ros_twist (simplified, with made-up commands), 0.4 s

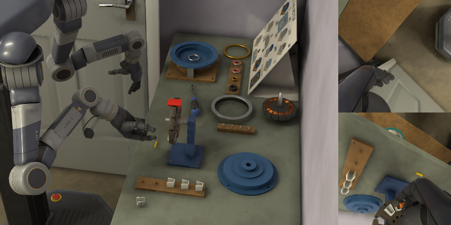R 429 -112 937, 100 -5 -7, -4 36 -93, 20, tips 15 22 124, 15 72 126, 6 43 74, -10 41 66, -21 39 59. L 188 423 743, -71 19 -68, -69 1 73, 96, tips 15 12 123, 21 -106 124, 4 -106 125, -12 -107 122, -28 -104 102. Base. Camera 719 -1451 2082, -14 78 -61, 99 17 0

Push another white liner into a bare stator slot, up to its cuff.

right_twist: {linear: {x: -0.034, y: -0.069, z: 0.001}, angular: {x: 1.15, y: 0.16, z: -1.21}}
right_gripper: {position: 0.026}
right_thumb: {thumb_x: 0.000, thumb_y: 0.000, thumb_z: 0.000}
right_index: {index_x: 0.000, index_y: 0.000, index_z: 0.000}
right_middle: {middle_x: 0.000, middle_y: 0.000, middle_z: 0.000}
right_ring: {ring_x: 0.000, ring_y: 0.000, ring_z: 0.000}
right_little: {little_x: 0.000, little_y: 0.000, little_z: 0.000}
left_twist: {linear: {x: -0.001, y: 0.000, z: 0.000}, angular: {x: 0.00, y: 0.00, z: 0.00}}
left_gripper: {position: 0.096}
left_thumb: {thumb_x: 0.000, thumb_y: 0.000, thumb_z: 0.000}
left_index: {index_x: 0.000, index_y: 0.000, index_z: 0.000}
left_middle: {middle_x: 0.000, middle_y: 0.000, middle_z: 0.000}
left_ring: {ring_x: 0.000, ring_y: 0.000, ring_z: 0.000}
left_little: {little_x: 0.000, little_y: 0.000, little_z: 0.000}
cmd_vel: {linear: {x: 0.000, y: 0.000}, angular: {z: 0.000}}
